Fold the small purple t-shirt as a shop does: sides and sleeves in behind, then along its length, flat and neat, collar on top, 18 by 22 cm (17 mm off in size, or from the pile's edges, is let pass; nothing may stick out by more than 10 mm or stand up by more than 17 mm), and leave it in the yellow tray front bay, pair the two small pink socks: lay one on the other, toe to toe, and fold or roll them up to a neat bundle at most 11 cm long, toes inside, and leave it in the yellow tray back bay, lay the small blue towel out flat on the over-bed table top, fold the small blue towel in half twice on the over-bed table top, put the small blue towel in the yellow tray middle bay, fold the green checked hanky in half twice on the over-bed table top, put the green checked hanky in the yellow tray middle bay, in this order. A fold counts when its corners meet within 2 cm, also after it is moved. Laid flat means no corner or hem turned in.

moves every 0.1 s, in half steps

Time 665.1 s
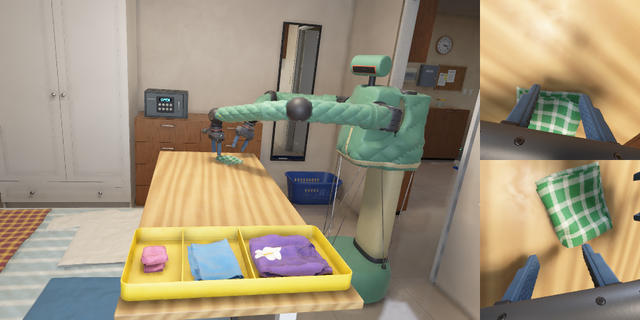C516 R500623735464591479422458454050e559554865 L471625705505600503447500585044e572544633

R499500494503498494460 L495492495
R499504492505496491471 L491492491502500498500
R497504488509496489500 L485490490503500496500
R494506487510496485500 L482488488
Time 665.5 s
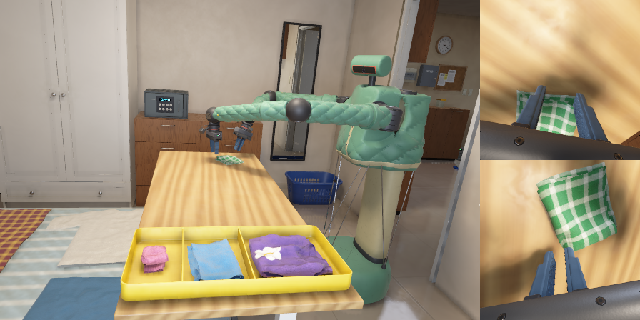C516 R499625733472594483420467450010e557553861 L467623704507600504447500585040e571545635

R494506487510496483500 L482484486504498498500
R495506489510496485500 L482484486504498498500
R495506489512496484500 L482484486504500498500
R494506487512496484500 L482486488501500496500
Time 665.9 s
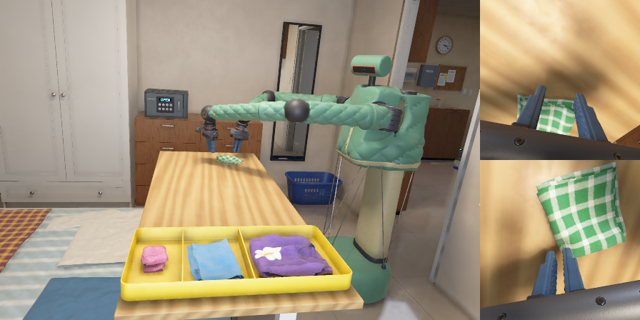C516 R497627731485598490418481446010e554553854 L463621701509599507447499585040e570546638

R494508487510496485500 L480486488501500496500e484516552
R495508489510496485500 L482486488504500498500
R497504490508498487500 L484486488
R499502490507498491500 L491490491502500498500
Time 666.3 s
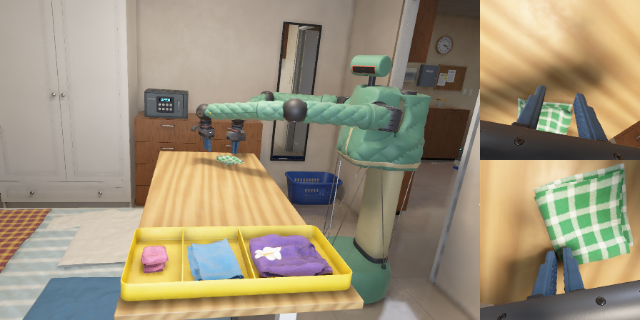C516 R496629729495600496418494443010e551553845 L458619699512599509447499585040e568546642

R499500494505498495500 L495492495
R500500496503498496500 L498494496
R502498498502500498500
hold
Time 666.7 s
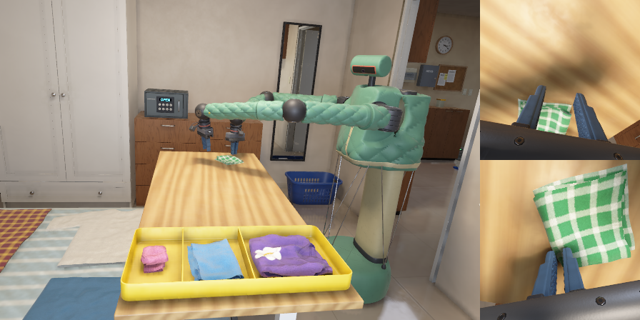C516 R495629728498600498418497442010e550553842 L457618699513599509447499585040e568546644

L504496498
hold
R502498500
R502504500
R502512500
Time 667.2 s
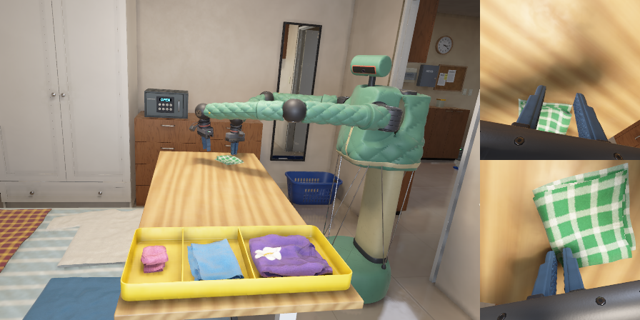C516 R495630728498600498418497442010e550554842 L457618698512599509447499585040e568546644

R502514498
R502514498
R502512500
R504510500
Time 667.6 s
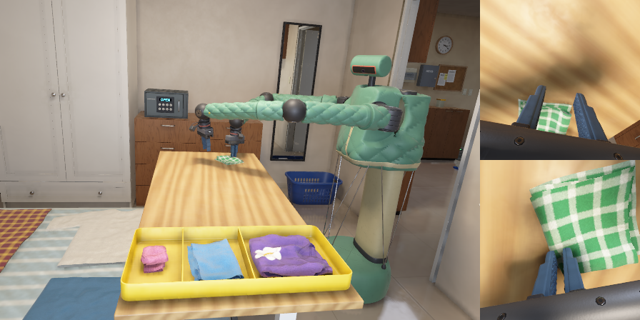C516 R495634728498600498418497442010e550556842 L457618698513599509447499585040e568546644

R504506500
R502504500
R502502500
R502502498
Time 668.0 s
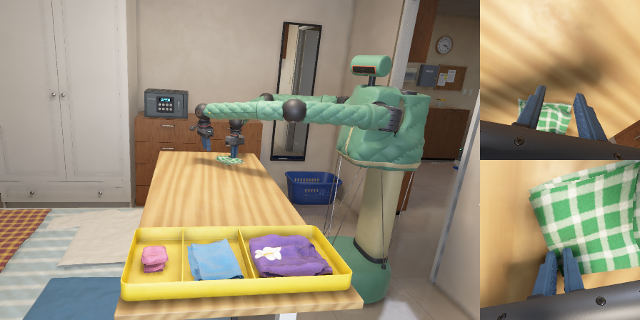C516 R495635728498600498418497442010e550556842 L457618698512599509447499585040e568546644

hold
hold
R502498500
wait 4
R504500500
hold
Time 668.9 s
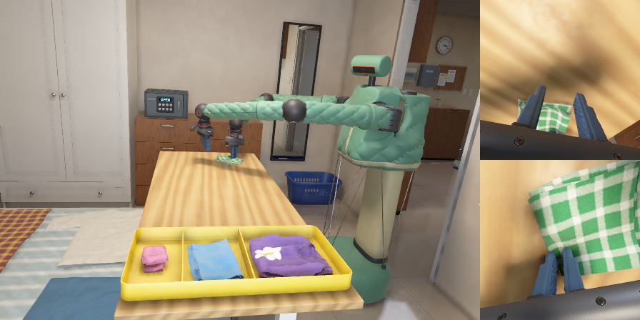C516 R495636728498600498418497442010e550557842 L457618698513599509447499585040e568546644

hold
R502498498
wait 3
R500498498502500500540
R495498495502500498540
R491498491502500498540e492506471
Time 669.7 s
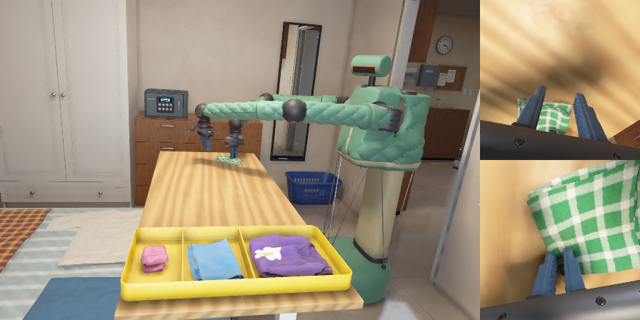C516 R495636728499600499418498442022e549557841 L457618698512599509447499585040e568546644

R488498487500500500540
R484496484500500502540
R482498484
R484496486
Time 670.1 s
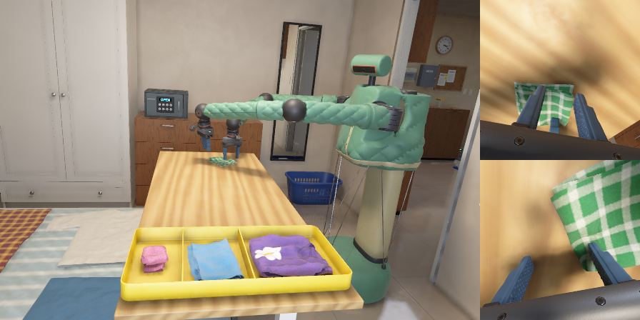C516 R491636725499600499418498442084e548556837 L457618698513599509447499585040e568546644

R486496488
R493496491
R498498496
R500498498
